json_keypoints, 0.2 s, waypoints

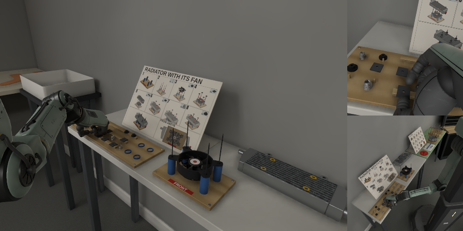R 3 567 4, -27 35 -90, 74 68 4, 14, tips 22 33 129, 23 80 130, 8 52 90, -13 48 80. Base. Camera 384 -228 445, -5 92 -39, 100 7 4
{"arm": {"points": [34.9, 525.8, 112.3, -9.6, 555.9, 3.7, 15.5, 579.0, 5.2], "thumb": [22.1, 33.0, 128.7], "index": [23.0, 80.0, 130.2], "middle": [7.8, 52.3, 89.6], "ring": [-13.5, 48.4, 79.7]}, "base": [0.0, 0.0, 0.000]}

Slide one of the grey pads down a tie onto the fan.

{"arm": {"points": [34.9, 525.9, 112.2, -7.2, 558.2, 3.7, 13.1, 576.8, 4.9], "thumb": [22.1, 38.0, 128.7], "index": [23.0, 75.0, 130.2], "middle": [7.8, 52.4, 89.5], "ring": [-13.5, 48.2, 79.9]}, "base": [-0.2, 0.0, 0.000]}
